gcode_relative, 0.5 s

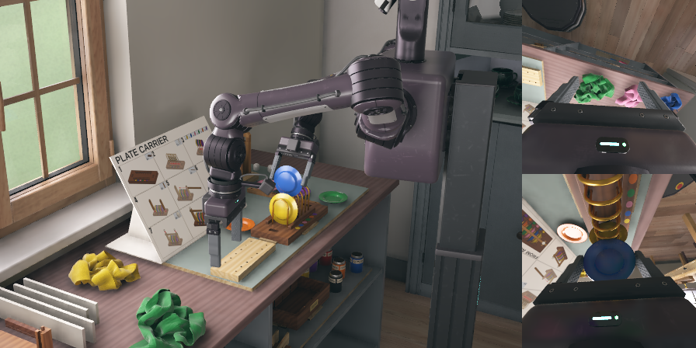R 401 -187 166, 12 58 -81, -98 20 0, 93. L 331 506 285, 0 0 -100, 0 100 0, 110. Base. Camera -159 1765 973, 29 -88 -36, -95 -32 0

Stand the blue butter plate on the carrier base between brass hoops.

T1 G91 G1 X1.1 Y1.8 Z-53.8 A0.0 B0.0 C0.0 S87.6
